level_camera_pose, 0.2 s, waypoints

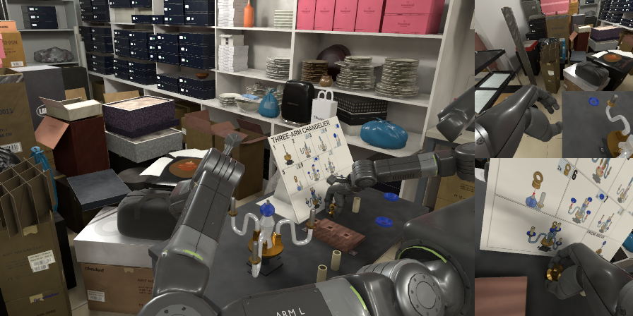R 353 650 1143, -7 100 -2, -26 0 96, 21, tips 15 28 125, 23 64 125, 6 65 125, -10 41 65, -22 40 59. L -78 415 724, 21 86 46, 91 0 -41, 24, tips 15 -28 124, 24 -66 125, 6 -66 125, -10 -40 66, -22 -39 60. Base. Camera 666, 0 36 93, 100 -1 0
R588662536493600498474500596021t500500500i500500500m500500500r500500500l500500500 L480604431521586546591500459024t500500500i500500500m500500500r500500500l500500500 B500500500

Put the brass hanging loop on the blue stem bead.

R588662536493600498474500596005t501510497i500496499m500496498r500500497l501500498
